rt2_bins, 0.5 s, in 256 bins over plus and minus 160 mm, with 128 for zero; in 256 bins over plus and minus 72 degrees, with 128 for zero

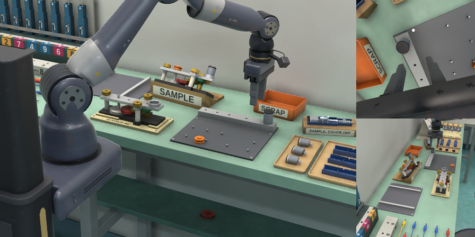R 501 -360 98, -1 0 -100, -100 9 1, 42. Base. Camera -1055 -851 782, 82 39 -42, 44 -90 1

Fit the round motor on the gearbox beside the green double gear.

0 139 105 116 129 128 136 156 128 128 128
